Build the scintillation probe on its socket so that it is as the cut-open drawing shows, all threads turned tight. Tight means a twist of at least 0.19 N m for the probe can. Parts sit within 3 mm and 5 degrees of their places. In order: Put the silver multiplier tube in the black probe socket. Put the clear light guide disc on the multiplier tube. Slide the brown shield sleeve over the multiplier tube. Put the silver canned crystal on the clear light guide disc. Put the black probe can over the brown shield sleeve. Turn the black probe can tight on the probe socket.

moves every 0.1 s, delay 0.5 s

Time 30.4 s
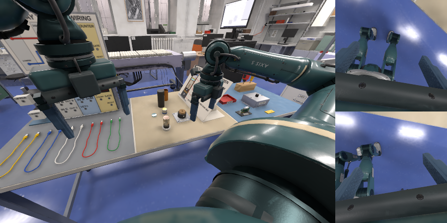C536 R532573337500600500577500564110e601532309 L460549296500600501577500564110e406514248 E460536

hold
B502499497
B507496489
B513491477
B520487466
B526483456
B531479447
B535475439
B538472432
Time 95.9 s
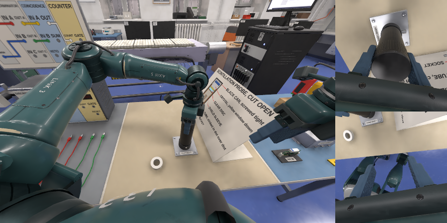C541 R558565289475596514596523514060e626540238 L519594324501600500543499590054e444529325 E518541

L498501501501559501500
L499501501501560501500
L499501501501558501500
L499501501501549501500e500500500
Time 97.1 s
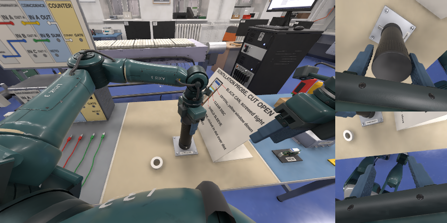C541 R558564289476596514596523514060e626540238 L519594324500600501543500409063e443534326 E518541

L500500500501444499500
L500500500501444500500
L501500500500444500500
L501500500500444499500e501493499
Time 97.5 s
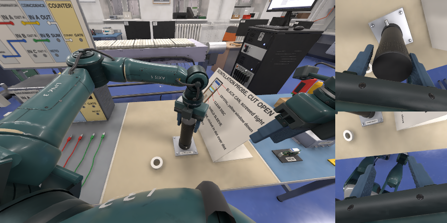C541 R558564289476596514596523514060e626540238 L519594324500600501591500458063e444533325 E518541

L500500500500444499500
L499500499500444499500
L500500500500444500500
L500500500500444500500e502492498
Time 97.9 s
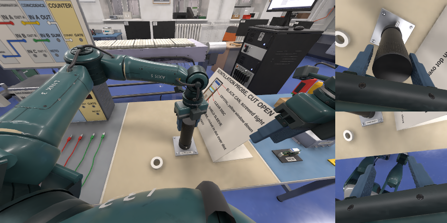C541 R558564289476596514596523514060e626540238 L519594324500600501592500539063e444531325 E518541

L500500500501444500500
L500499500501445499500
L500500500500444499500
L500500500500444499500
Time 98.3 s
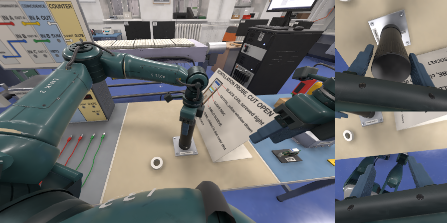C541 R558565289476596514596522514060e626540238 L519595324500600501532499595063e444529325 E518541

L500500500500445500500e503489497
L500500500500455500500
L501499500500466500500
L500500500500481500500
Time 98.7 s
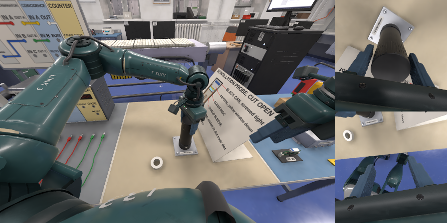C541 R558564289476596514596523514060e626540238 L519594324500600501451499587063e445526324 E518541

hold
hold
hold
L500500500500512500480
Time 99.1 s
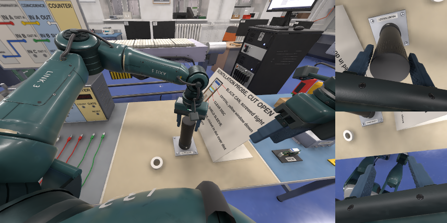C541 R558564289476596514596523514060e626540238 L519594324500600501404500528063e445522323 E518541

L500500500500525500500
L500500500500537500500
L499500500500544501500
L499500500500547501500
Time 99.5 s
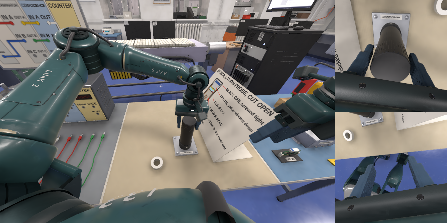C541 R558564289476596514596523514060e626540238 L519594324500600501401500511063e446522323 E518541

L499500500500548501500
L498501500500548501500
L498501500500548501500e500504501
L498501500500548502500
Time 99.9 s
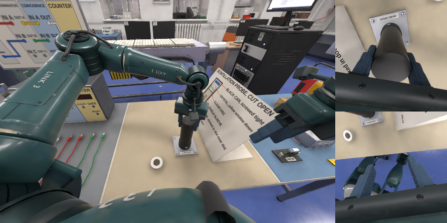C541 R558564289475596514596523514060e626540238 L519594324501600501410500543053e445523323 E518541

L498501500501548502500
L498501500501548501500
L498501500500548501500
L498501500501548501500
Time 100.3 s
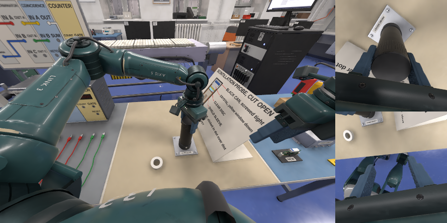C541 R558564289475596514596523514060e626540238 L519594324501600501460500592053e444527324 E518541

L498501500501547501500e500501500
L498501500500540501500
L498501500500533501500
L498501500500531501500
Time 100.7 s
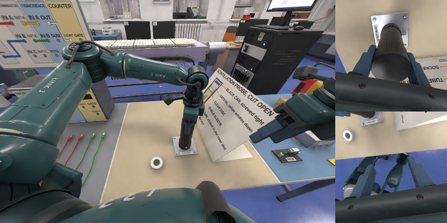C541 R558564289475596514596523514060e626540238 L519594324501600501531499595053e444529325 E518541

L498501500500531501500
L498501500500531501500
L498501500500531501500
L500500500500495500500
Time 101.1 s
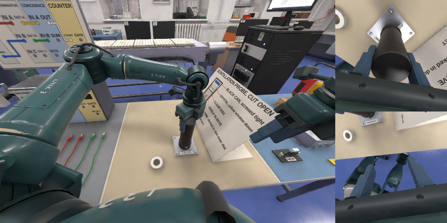C541 R558564289475596514596523514060e626540238 L519594324501600501583499555053e444530325 E518541

hold
hold
hold
hold
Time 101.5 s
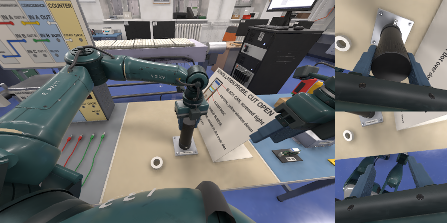C541 R558564289475596514596523514060e626540238 L519594324501600501599499512053e444532325 E518541

L500500500500502500500
L500500500500506500500
L500500500500508500500
L500500500500507500500
